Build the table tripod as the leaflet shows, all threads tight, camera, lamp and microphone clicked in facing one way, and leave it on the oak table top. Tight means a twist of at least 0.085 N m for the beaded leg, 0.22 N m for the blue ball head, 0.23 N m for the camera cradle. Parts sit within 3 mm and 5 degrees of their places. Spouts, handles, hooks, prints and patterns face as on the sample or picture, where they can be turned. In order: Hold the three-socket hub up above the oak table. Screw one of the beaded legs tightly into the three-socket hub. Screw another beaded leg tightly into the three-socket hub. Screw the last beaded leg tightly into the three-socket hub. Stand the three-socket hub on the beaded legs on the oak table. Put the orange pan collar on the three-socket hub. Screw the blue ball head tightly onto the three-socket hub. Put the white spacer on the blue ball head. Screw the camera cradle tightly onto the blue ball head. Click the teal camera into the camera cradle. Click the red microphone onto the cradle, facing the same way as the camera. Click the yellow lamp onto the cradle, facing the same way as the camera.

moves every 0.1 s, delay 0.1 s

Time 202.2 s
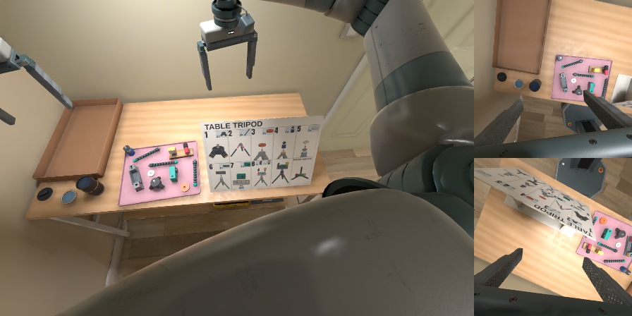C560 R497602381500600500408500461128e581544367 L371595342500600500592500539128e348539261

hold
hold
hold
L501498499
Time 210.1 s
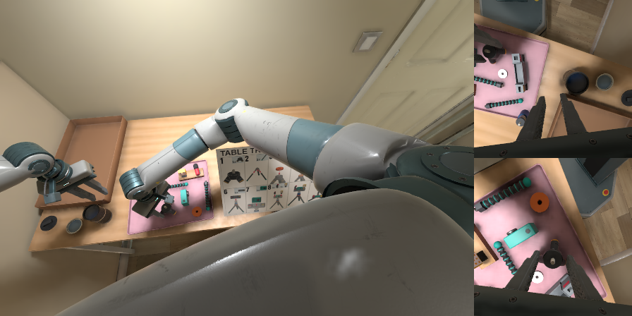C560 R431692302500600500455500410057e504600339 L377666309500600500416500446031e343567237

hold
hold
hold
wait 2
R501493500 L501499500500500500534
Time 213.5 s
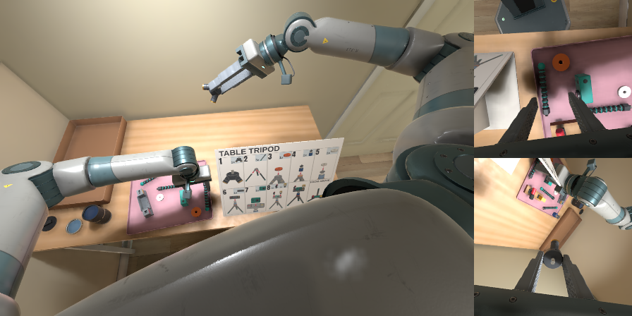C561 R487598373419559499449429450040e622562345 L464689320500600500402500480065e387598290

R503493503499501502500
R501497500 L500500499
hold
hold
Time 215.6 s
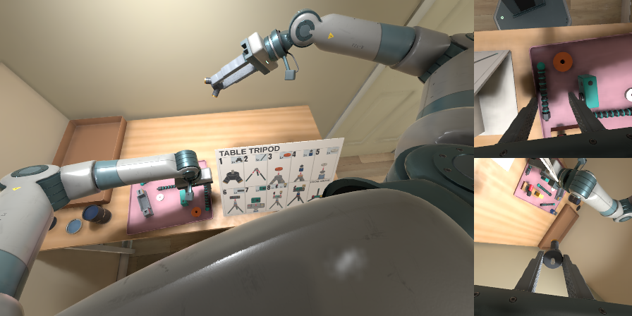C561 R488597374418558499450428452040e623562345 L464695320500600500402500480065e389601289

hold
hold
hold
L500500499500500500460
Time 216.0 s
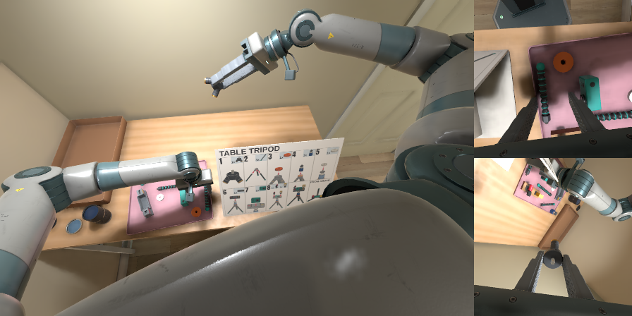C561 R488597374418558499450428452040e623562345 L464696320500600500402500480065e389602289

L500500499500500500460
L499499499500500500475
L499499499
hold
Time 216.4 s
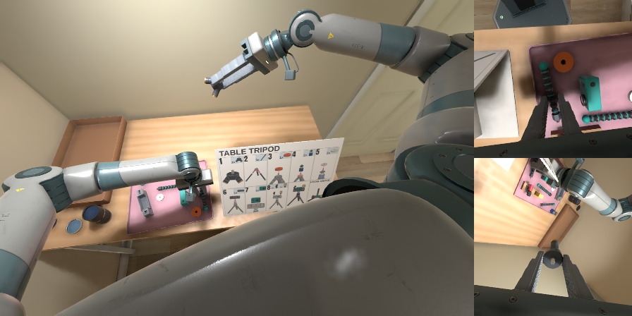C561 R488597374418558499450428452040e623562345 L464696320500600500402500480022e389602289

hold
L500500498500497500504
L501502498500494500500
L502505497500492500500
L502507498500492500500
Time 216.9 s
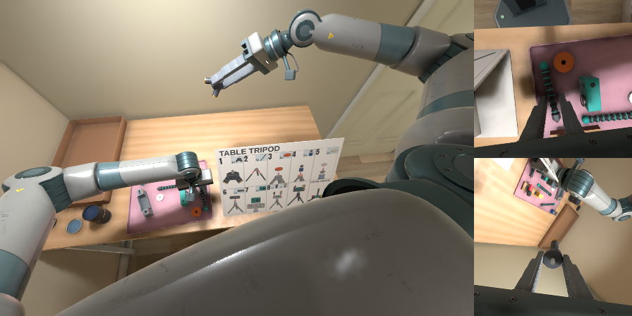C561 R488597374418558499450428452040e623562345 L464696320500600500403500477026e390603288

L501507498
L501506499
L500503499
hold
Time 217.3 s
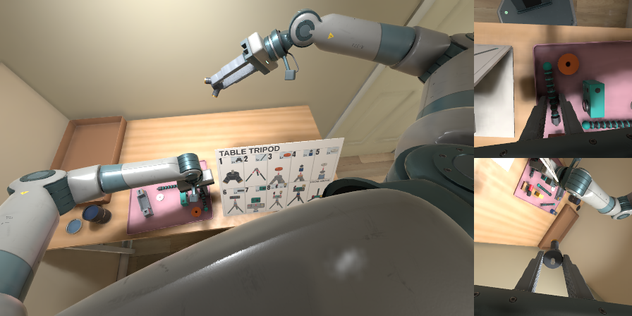C561 R488597374418558499450428452040e623562345 L464699319500600500404500471026e391604288

hold
hold
L500499499500500500481
hold
hold
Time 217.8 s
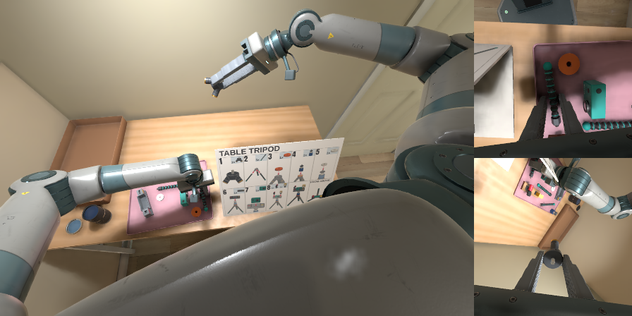C561 R488597374418558499450428452040e623562345 L464699319500600500404500471013e391604288

hold
hold
L499499498
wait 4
L498493499
L495485499
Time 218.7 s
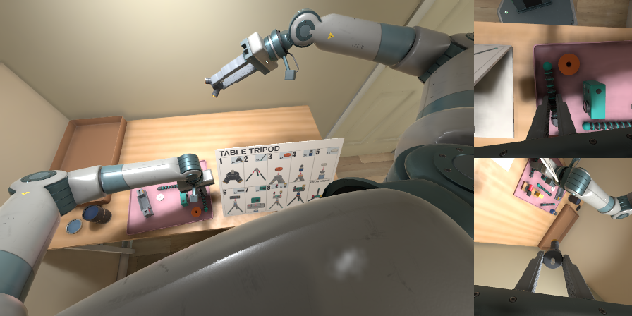C561 R488597374418558499450428452040e623562345 L464699319500600499404500471013e390604287

L491469499
L486455498
L483442497500498500500
L481435498500494500500
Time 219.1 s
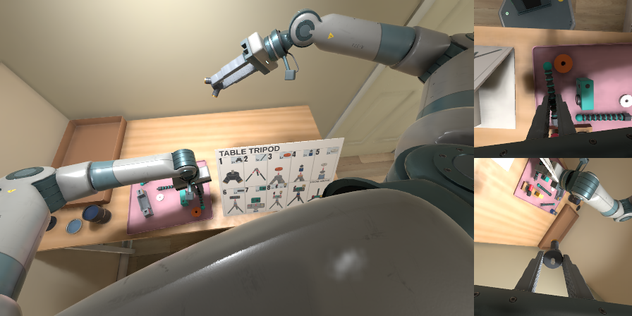C561 R488597374418557499450428452040e623562345 L461687319500600500404500471013e385598288

L483434503499484500500
L487437510498471501500
L492443518496454502500
L496448524496441503500
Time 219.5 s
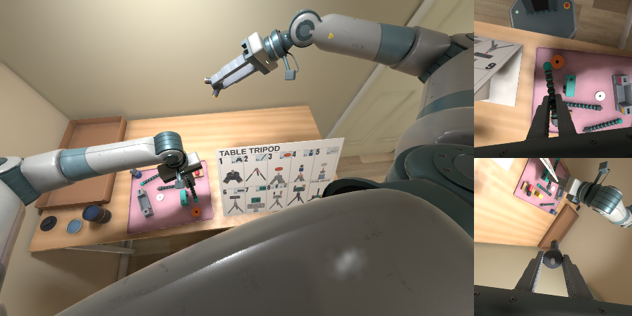C560 R488597374418558499450428452040e623562345 L457667322500600499415499447013e380589289

L499452528496432504500
L500454530496427505500e515489519
L501454530496425506500
L501454530497425507500e519483523
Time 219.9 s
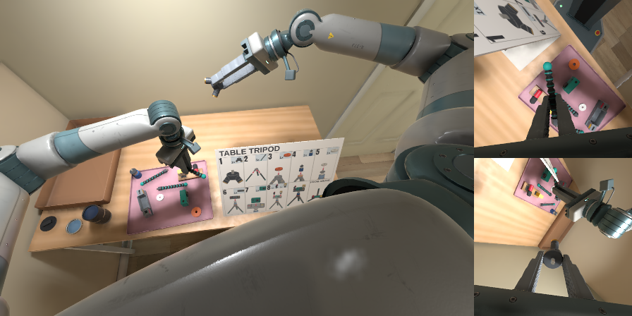C561 R488597374418558499450428452040e623561345 L456652331498600493475493403013e383585294

L501454530497425508500e518472526
L501454531498425510500e516459528
L501454531498425511500e516453528
L501454531498425511500e518447528
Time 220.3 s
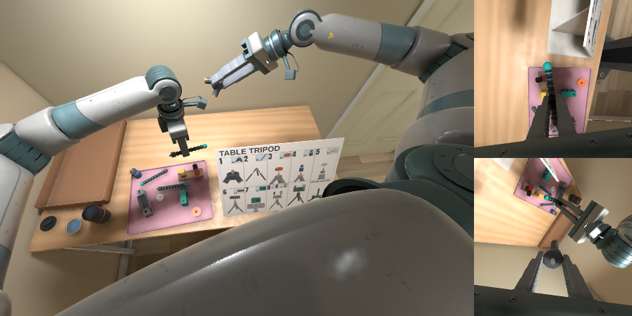C561 R488596374418558499450428452040e623561345 L457638341496599488554492416013e389575302

L501454531498425512500e518449524
L501454531499425513500e522447524
L501454531499426514500e523448521
L501453530500426515500e528453521
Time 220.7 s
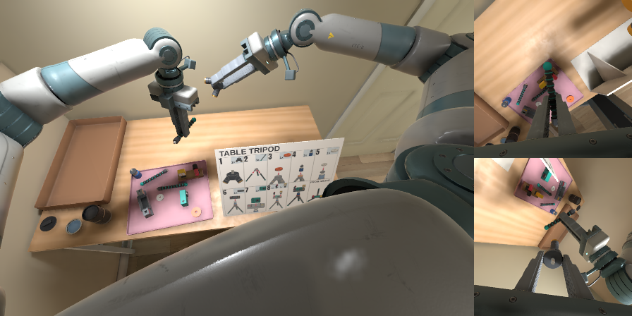C561 R488596373418558499450428452040e623561344 L458624351495598482598502482013e395559310

Re499499501 L501453530500426516500e530452518
Re499499501 L501453530500426517500e533451517
L501454531500426519500e538453516
L501454531501427519500
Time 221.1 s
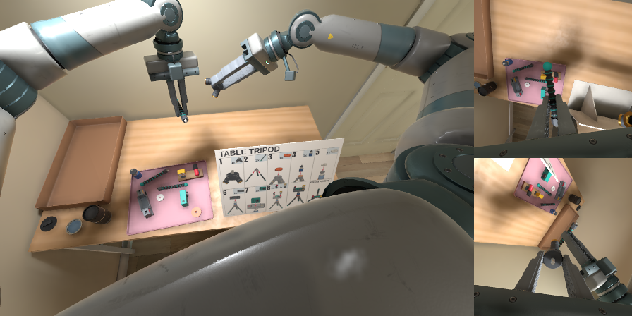C561 R488597373418558499450428452040e623561344 L458610362494597476580519557013e404543315

L502456529501431520500e544462513
L503459526501437519500e546462511
L506467520501449516500
L509476514502463512500
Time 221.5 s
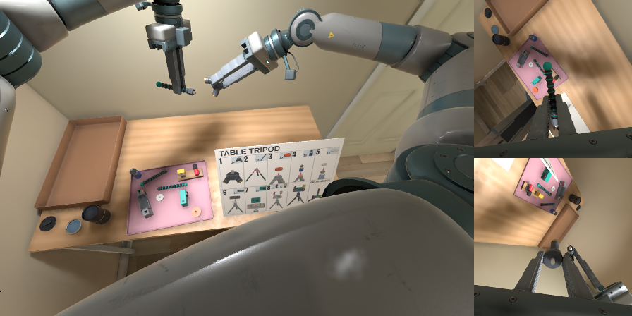C561 R488596373418558499450428452040e623561344 L459597371492595471518530594013e417531318

L509486508502478507500
R499499498 L508493503
hold
L502499498500499500500
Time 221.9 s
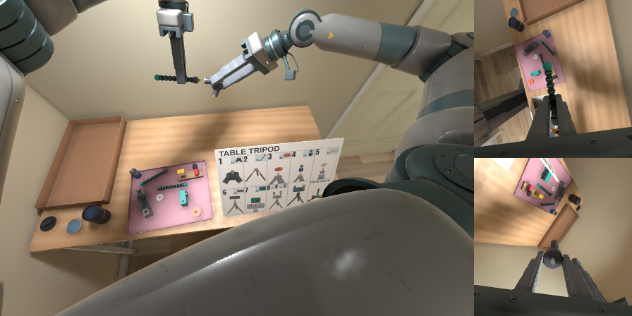C561 R488597373418558499450428452040e622561344 L462594373492595471498529596013e422529319

L500499498
hold
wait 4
L499499497
hold
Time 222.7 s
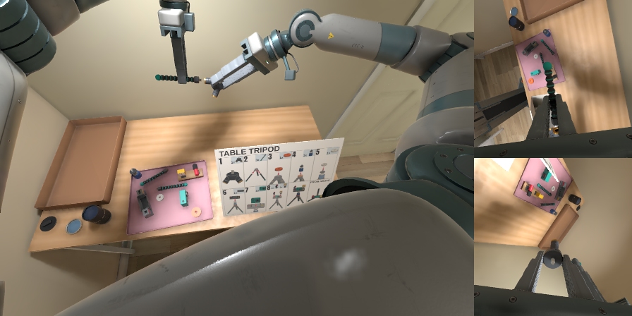C561 R488597373418558499450428452040e623561344 L462594373492595471498529596013e422529319

hold
hold
L501499497
L503500497
L505500497
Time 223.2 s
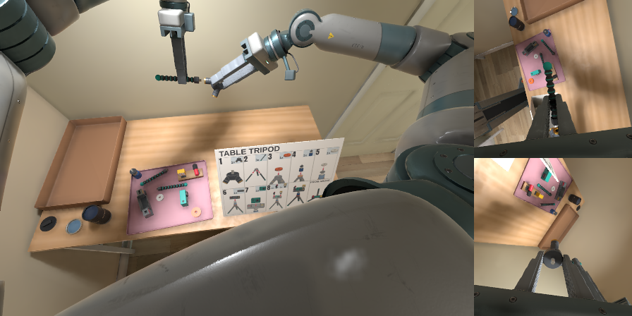C561 R488597373418558499450428452040e623561344 L463594373492595471498529596013e422529319

L507500498
L508500498
L507500498
L506499498503501501500
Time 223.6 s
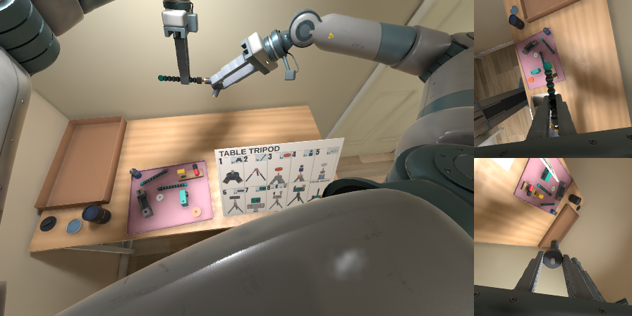C561 R488597373418558499450428452040e622561344 L465594373492595471498529596013e424529320

L503499499508501501500
L501499499517502501500
L500499499524502500500e459483486
L500499498525502499500
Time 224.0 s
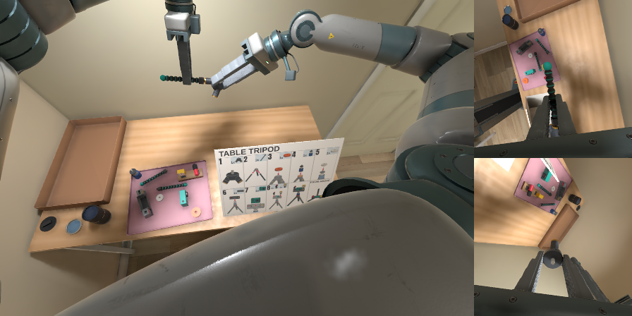C561 R488597373418557499450428452040e622561344 L466594373491598485499515599013e416526317

L500498498522502499500
L501499498514502499500
hold
hold
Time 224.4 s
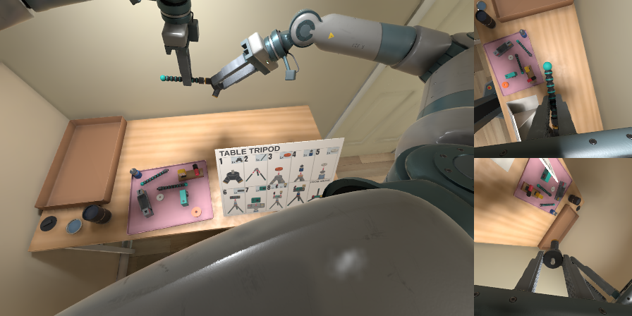C560 R488597373418558499450428452040e623561345 L466594374491599505501495600013e408522314

hold
hold
hold
L500499497500500500510
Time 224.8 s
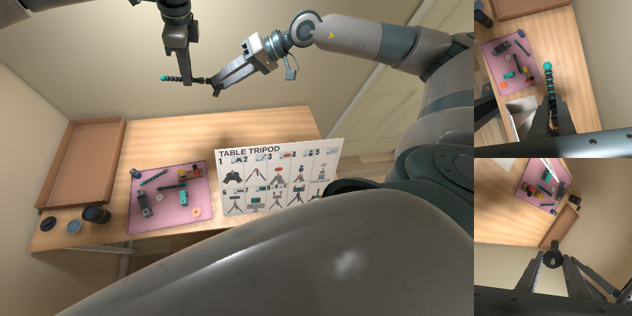C561 R488597373418558499450428452040e623561344 L466595373491599505501495600013e407522314

L501499497500500500505
hold
hold
L499499498
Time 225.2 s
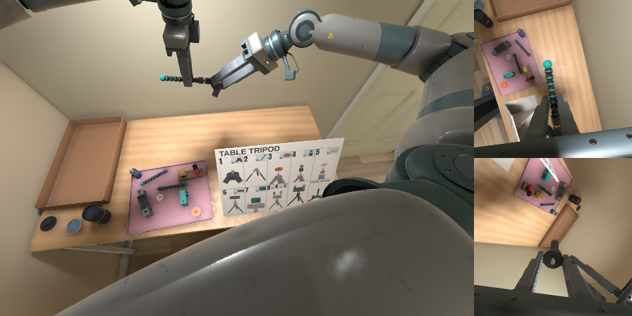C561 R488597373418558499450428452040e622561344 L466595373491599505501495600018e407522314

hold
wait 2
L498500501490499500500
L498505501481498500500
L498521496473498500500
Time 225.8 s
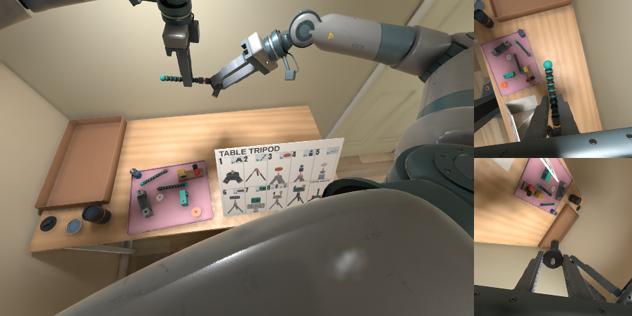C561 R488597373418558499450428451040e623561345 L466595374491600501501499600018e411524316

L497539488471498500500
L496552482478498500500e527543512
L495553479
L495537479
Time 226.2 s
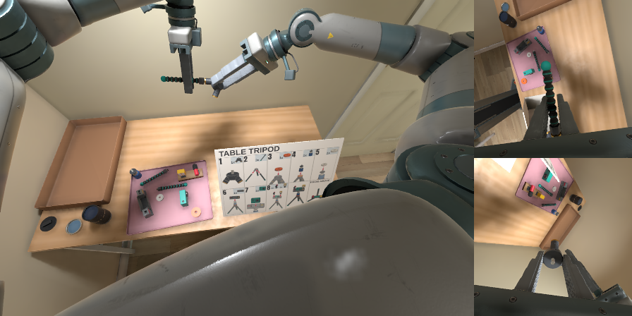C561 R488597374419559499449429452040e622561344 L465606371492596473498527596018e420536319

L496516481
L499489491
R500499498500500501500 L502467502
L505452511
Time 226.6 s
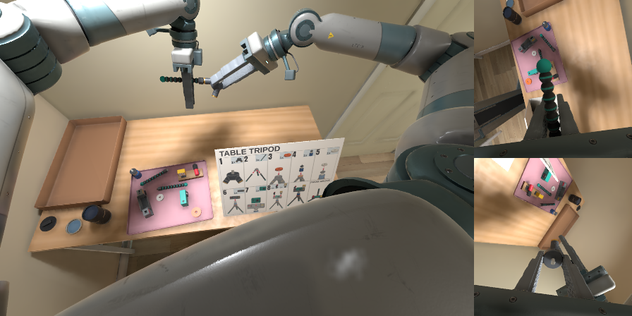C561 R488596373418557499451428451040e623561344 L465611367491595471498529596018e418536320

L505449514
R500501499 L503461511
L501477508
hold
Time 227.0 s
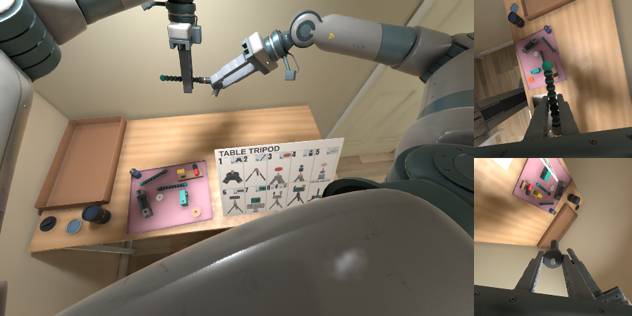C561 R487596373417556498451427451040e622561344 L466597371491595471498529596018e423530320

hold
hold
hold
hold
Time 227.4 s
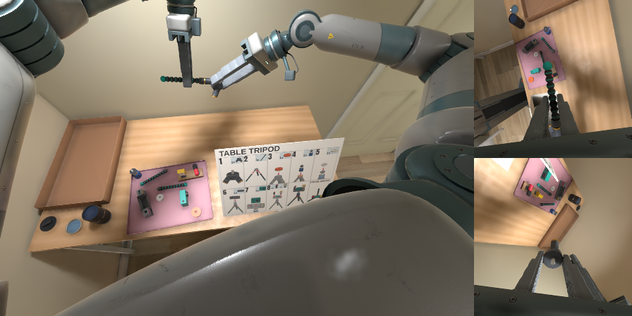C561 R488597373418557499450428452040e623561344 L466596372491595471498529596018e424530320

L499504500
L498508500
L498516498
L497522494e498510501
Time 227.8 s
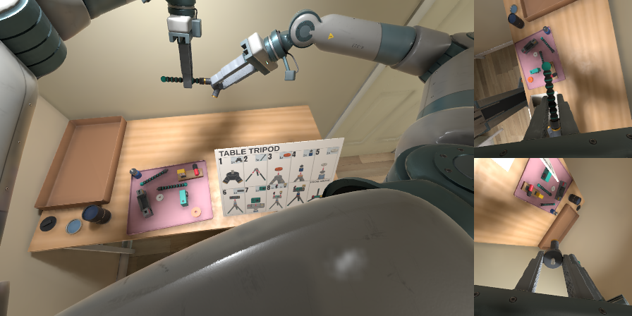C561 R488597373419558499450428452040e622561345 L466598373491595471498529596018e425531320

L496527491
L496528489
L497520487
L498509486
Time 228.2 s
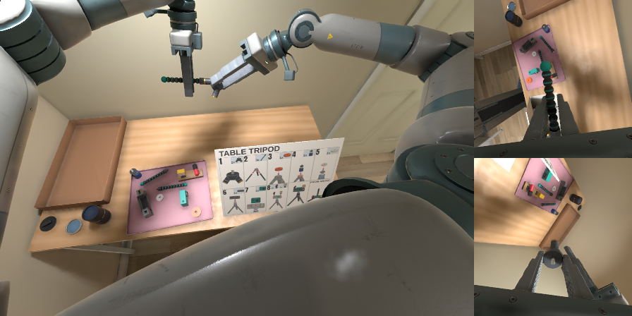C561 R487597373419558499449428452040e622561345 L465606370491595471498529596018e421534320

L499493491
L501481497
L502473502
L503471505499500500500
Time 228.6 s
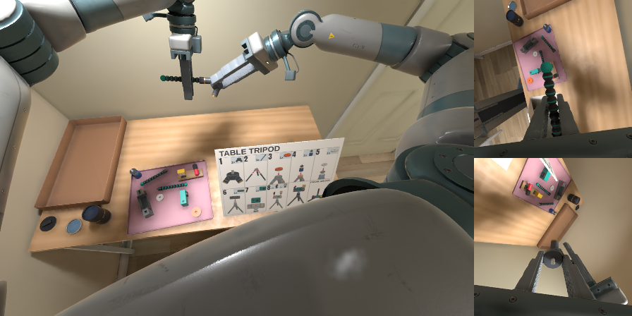C561 R487596373417556498452427451040e623561344 L465603369491595471498529596018e420533320

L502478506
L501487505498500500500
L500494503
L499498501
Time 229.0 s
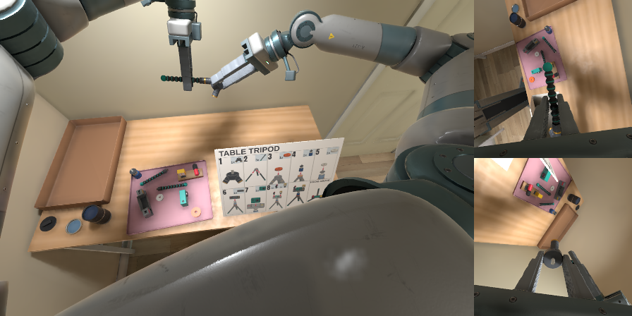C561 R488597373418557499450428452040e622561344 L466598371491595469498531595018e424531320

hold
hold
hold
L499499498501500500492
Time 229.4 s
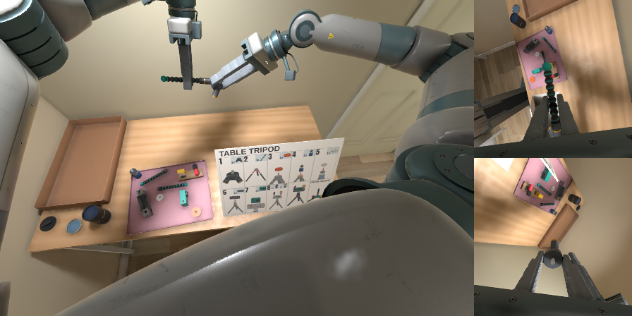C561 R488597373418557499450428452040e623561344 L466598371491595469498531595018e425531320

hold
L499499497
hold
L499499497500500499496
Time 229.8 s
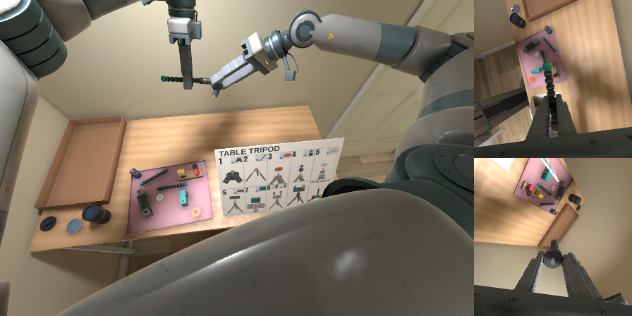C561 R487597373418557499450428451040e623561344 L466598371491595469497531595013e425531320

hold
hold
hold
L500499499504501500500
L500499500509501500500
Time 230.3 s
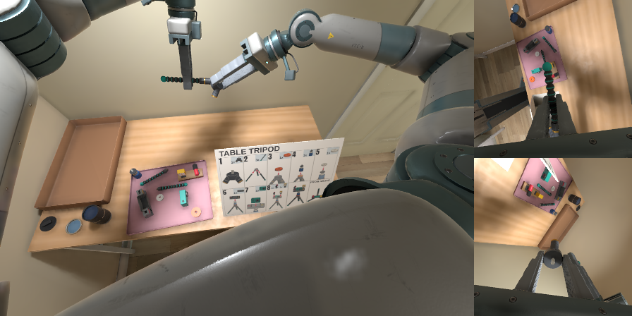C561 R487597373418557499450428451040e622561344 L466598371491595469497530595013e424531320

L499499501517502500500
L499499502524502500500e460483486
L498499503529503500500
L499499503531503500500
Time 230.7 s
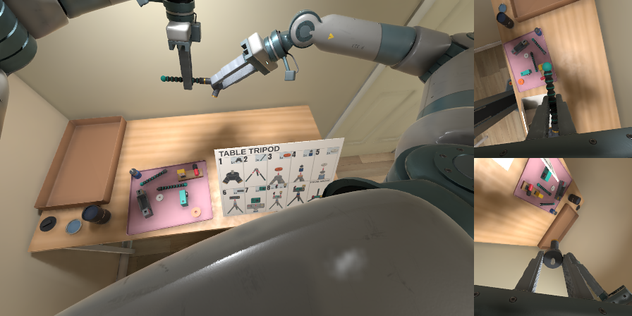C561 R487597373418557499451428451040e623561344 L465598372490599491499509600014e413526316

L499499504532503499505
L500498504532503499500
L501497503527503499500e472489485
L501497502521503499500
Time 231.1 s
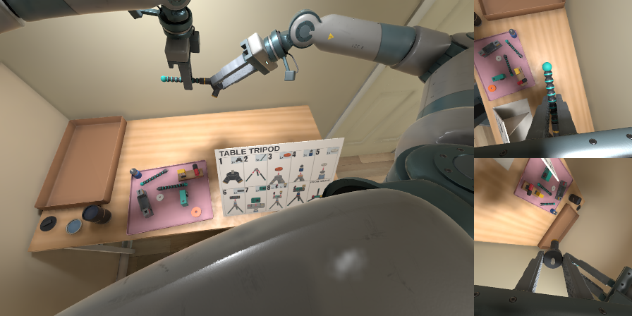C561 R487597373418557499451428450040e623561345 L466598374490597523501477597014e402521311

hold
hold
hold
hold
